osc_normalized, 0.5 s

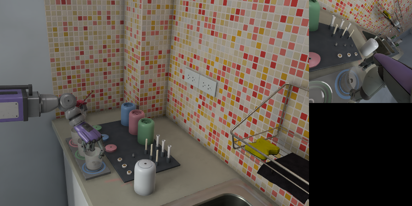R 558 -289 86, -1 1 -100, 28 -96 -1, 65, tips 15 6 122, 24 86 123, 7 86 123, -8 28 65, -17 31 57. Base. Camera -36 -1105 746, 70 59 -40, 66 -75 5

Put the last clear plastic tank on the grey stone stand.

[-0.001, 0.000, -0.032, 0.000, 0.000, 0.000, -0.42, -0.008, -0.108, 0.008, 0.006, 0.074, -0.001, 0.000, 0.039, -0.001, 0.002, 0.003, 0.005, 0.000, 0.000, 0.000, 0.000, 0.000, 0.000]
